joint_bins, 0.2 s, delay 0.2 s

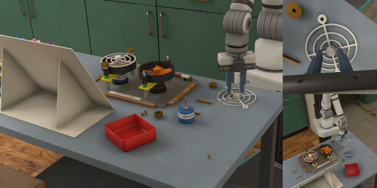R joints -12 8 138 0 33 -37, 384 70 33, 1 0 -100, -76 65 -1, 31. Torso joints 433. Base. Camera 1481 894 699, -58 -68 -44, -74 67 -7

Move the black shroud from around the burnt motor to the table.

148 124 118 129 143 96 47 128 128 128 128
